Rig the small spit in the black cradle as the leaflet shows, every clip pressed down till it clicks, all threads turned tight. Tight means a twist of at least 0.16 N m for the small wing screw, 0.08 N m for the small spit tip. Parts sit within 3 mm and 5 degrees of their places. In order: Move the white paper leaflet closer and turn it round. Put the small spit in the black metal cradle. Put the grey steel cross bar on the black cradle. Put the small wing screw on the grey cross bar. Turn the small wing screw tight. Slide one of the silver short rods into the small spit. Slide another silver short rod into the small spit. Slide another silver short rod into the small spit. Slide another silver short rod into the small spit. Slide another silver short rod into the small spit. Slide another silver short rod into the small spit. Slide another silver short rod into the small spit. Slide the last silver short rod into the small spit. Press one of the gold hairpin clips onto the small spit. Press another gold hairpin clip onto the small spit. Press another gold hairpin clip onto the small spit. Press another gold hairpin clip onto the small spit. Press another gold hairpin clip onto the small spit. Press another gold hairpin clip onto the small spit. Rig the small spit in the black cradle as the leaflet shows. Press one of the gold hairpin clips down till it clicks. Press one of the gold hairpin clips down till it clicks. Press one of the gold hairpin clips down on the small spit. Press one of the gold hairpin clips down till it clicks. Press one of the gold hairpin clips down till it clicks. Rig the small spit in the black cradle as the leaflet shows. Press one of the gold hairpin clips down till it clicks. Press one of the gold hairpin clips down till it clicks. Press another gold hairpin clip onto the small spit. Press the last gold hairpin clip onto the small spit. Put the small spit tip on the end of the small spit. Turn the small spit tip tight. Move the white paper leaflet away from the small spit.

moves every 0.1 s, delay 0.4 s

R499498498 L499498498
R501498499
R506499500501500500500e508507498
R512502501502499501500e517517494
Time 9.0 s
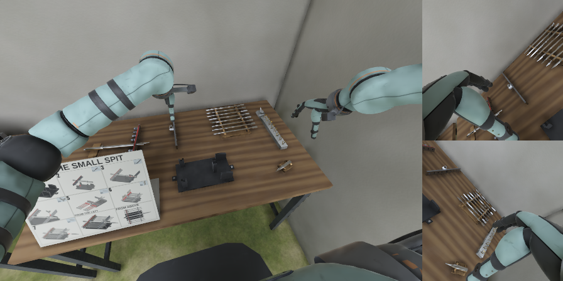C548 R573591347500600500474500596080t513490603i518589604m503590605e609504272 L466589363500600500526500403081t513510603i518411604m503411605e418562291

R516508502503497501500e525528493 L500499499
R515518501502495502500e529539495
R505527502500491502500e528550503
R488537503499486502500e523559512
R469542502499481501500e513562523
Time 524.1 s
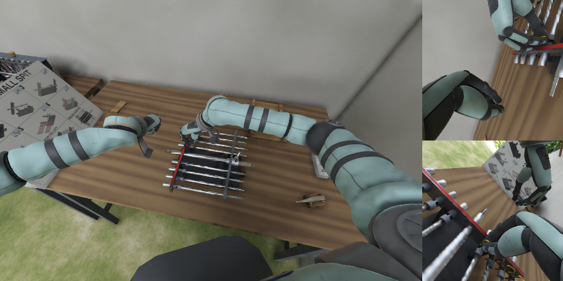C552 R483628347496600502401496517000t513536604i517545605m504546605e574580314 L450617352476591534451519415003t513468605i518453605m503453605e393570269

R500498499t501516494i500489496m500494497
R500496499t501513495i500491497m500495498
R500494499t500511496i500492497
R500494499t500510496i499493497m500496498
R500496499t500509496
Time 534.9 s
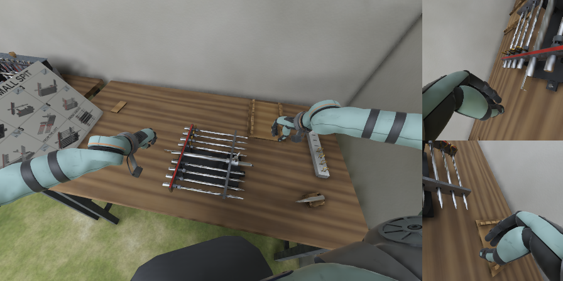C552 R568620351500600500461500592014t513526605i518552606m504553605e624550281 L449620339483592536447522418003t513468605i518453605m503453605e385573259

R548499501500517500500
R546502500500516499500
R541508500500514499500
R534514500500511500500
R526519500500507500500
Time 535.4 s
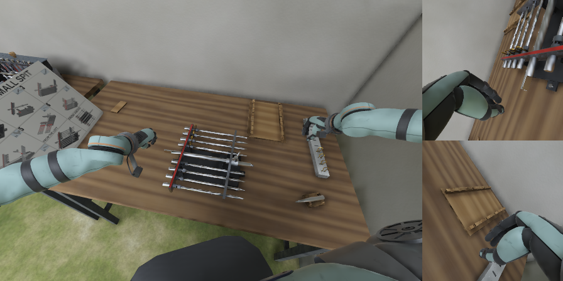C552 R596621352499600500493500600014t512526605i518552606m504553605e627539273 L448620339483592536447522418003t513468605i518453605m503453605e385573260

R519520500500505499500
R511515499
R505508499
R502502499
hold
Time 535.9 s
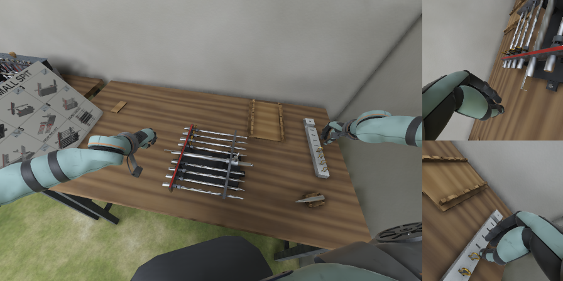C552 R616629353499600500514500599014t512526605i518552606m504553605e628540272 L448620339483592536447522418003t513468605i518453605m503453605e385573260

R499498498500501500500
hold
R499498499
hold
hold
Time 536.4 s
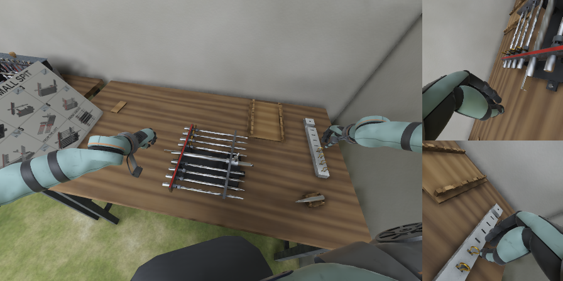C552 R618632353500600500516500599014t512526605i518552606m504553605e628544272 L448620339483592536447522418003t513468605i518453605m503453605e385573260

R498498499
hold
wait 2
R499500498
R499502498
R499506499501500500500
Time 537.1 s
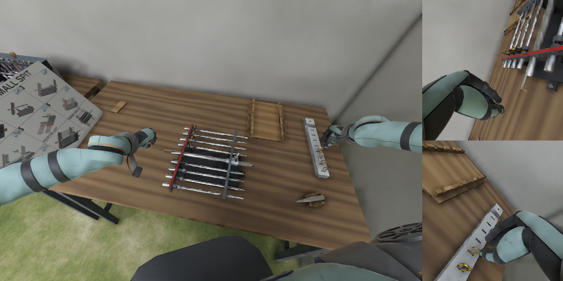C552 R618632353500600500517501599014t512526605i518552606m504553605e628544272 L448620339483592536447522418003t513468605i518453605m503453605e385573260

R499510499
R499511498
R499510499
R499507499
R500503499
hold
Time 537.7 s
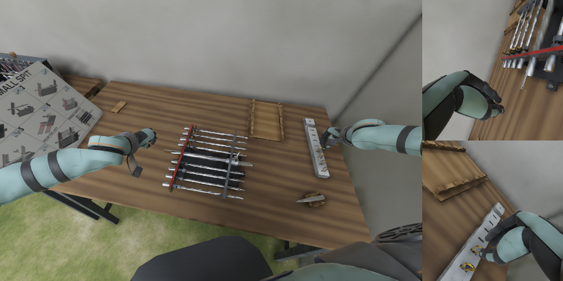C552 R618636353500600500517500599014t512526605i518552606m504553605e628547273 L448620339483592536447522418003t513468605i518453605m503453605e385573260

hold
Rt500504500i500496500m500498500
Rt500506500i500494500m500496500
Rt500506500i500494500
Rt500506499i500494499m500495500
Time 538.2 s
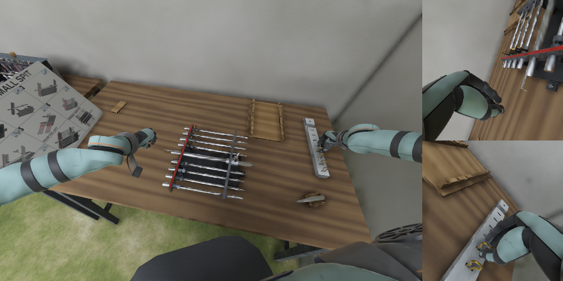C552 R618640353500600500517500599014t512526605i518552606m504553605e628551273 L448620339483592536447522418003t513468605i518453605m503453605e385573259

Rt500506499i500494499m500495500
Rt500505500
Rt500499500i500499500
Rt501504498i500498499m500500499
Rt501509496i499495498m500499499
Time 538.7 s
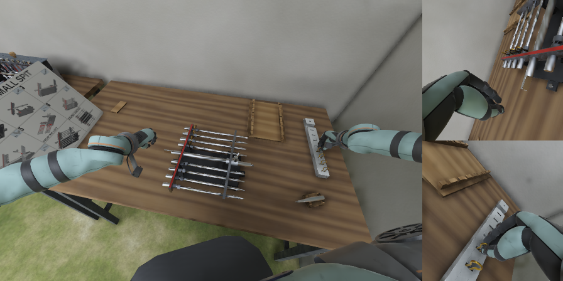C552 R618640353500600500517500599002t513532605i518546605m504548605e628551273 L448620339483592536447522418003t513468605i518453605m503453605e385573259

Rt501510496m500499499
Ri499494498m500497499
hold
hold
R499496498
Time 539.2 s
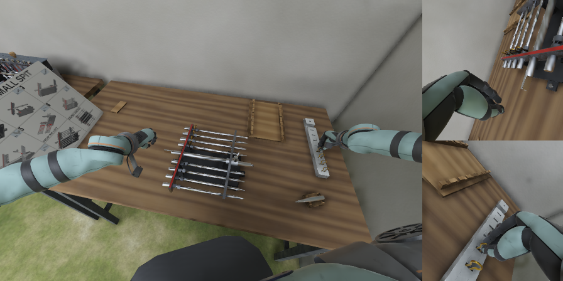C552 R618640353500600500517500599000t513533604i518545605m504546605e628551273 L448620339483592536447522418003t513468605i518453605m503453605e385573260

R499494498
R499489499
R499482499500499499500
R496473498
R494465497500499500500
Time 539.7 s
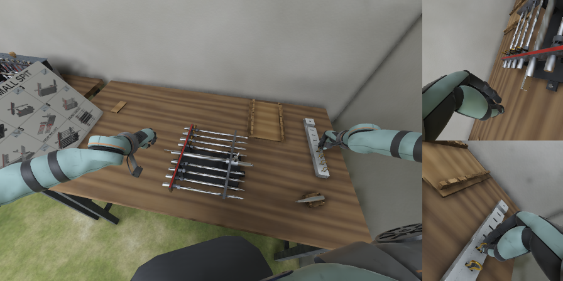C552 R618639353500600500517500599000t513534604i517545606m503546605e628551273 L448620339483592536447522418003t513468605i518453605m503453605e385573259

R491458497500497500500
R488454496500496500500
R485455496500496500500
R480458495500494501500
R473468494500491501500
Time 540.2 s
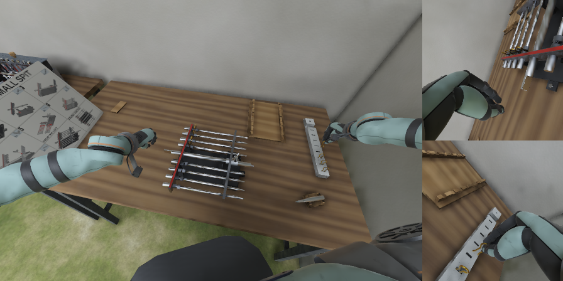C552 R616626353500600500515499599000t513534604i517545606m503546605e628541272 L448620339483592536447522418003t513468605i518453605m503453605e385573259

R465478493500489500500
R458488491499487500500
R452495490499485500500
R450498490500484501500
R450499489500483501500t500507498m500498499
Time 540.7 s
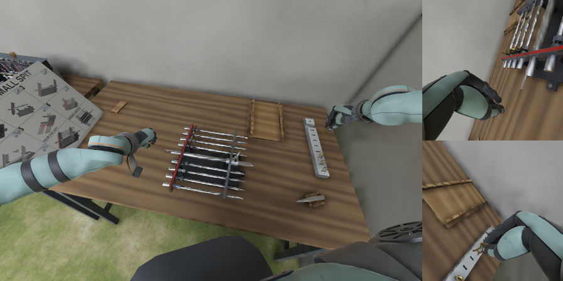C551 R605606351500600501502499600000t513534604i517545606m503546605e624523268 L448620339483592536447522418003t513468605i518453605m503453605e385573260

R450499489500483500500
R450499490500484500500
R450499490500484501500e501532518
R450499490500484501500e498531521
R450498490500484501500e495534523
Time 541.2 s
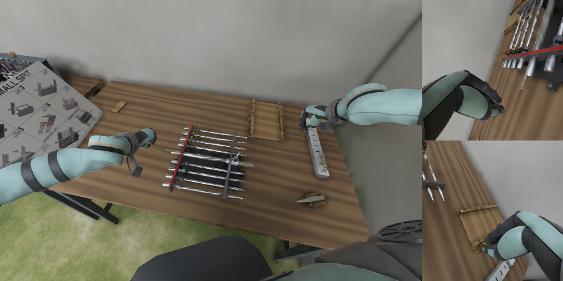C552 R578604346501600500472500596000t512533604i517544606m503546605e625526270 L449620339483592536447522418003t513468605i518453605m503453605e385573260

R450498490500484500500e491535526 L500499498
R450499490500484500500
R450499490500483501500
R450498490500483501500
R450498489500483500500
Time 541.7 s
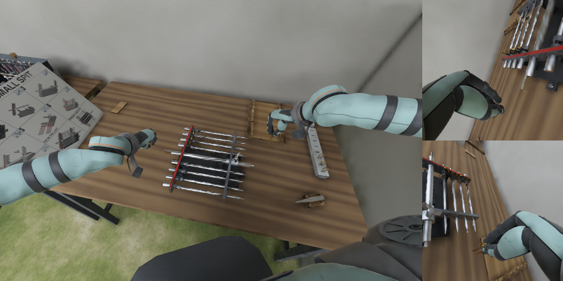C551 R550604341500600500444500583000t512533604i517544605m503546605e625544280 L448620339483592536447522418003t513468605i518453605m503453605e385573260

R450498489500483500500
R450499490500484501500
R451499490500484501500
R451499490500483500500
R451499490500483500500
